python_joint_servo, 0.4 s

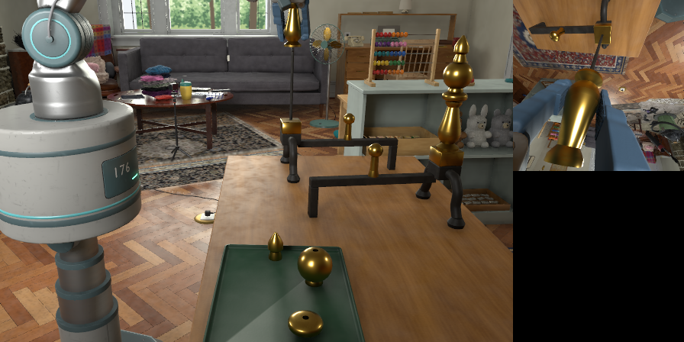R joints -22 16 107 39 53 -94, 473 313 369, -4 53 -85, -100 -5 1, 44. Torso joints 247. Base. Camera 765 -894 439, -28 90 -34, 96 29 0
arm.servo_j([-0.381, 0.276, 1.873, 0.683, 0.928, -1.644])
arm.gripper.move(0.044)
torso.move(0.247)
base.move(0.000, 0.000, 0.000)

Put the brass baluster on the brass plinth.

arm.servo_j([-0.380, 0.282, 1.884, 0.693, 0.913, -1.659])
arm.gripper.move(0.034)
